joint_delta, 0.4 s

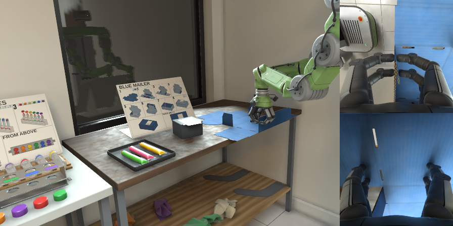R joints -1 18 43 19 29 -96 -60, 593 -190 14, 1 0 -100, 1 100 0, 126, tips 18 -74 146, 18 75 146, -18 74 146, -18 -74 147. L joints -28 15 12 74 44 -126 -108, 487 -12 38, 1 0 -100, 100 0 1, 1, tips 19 6 124, 18 -11 125, -18 -11 125, -18 12 124. Torso joints 732. Base. Camera -193 1085 426, 77 -59 -24, -62 -78 -7

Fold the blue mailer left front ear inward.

R501505470498489527485492t499513505i500480506m500493503r500505502 L499505497493499502496506t500506504i500498501m500498500r500501503 T498 B500500500
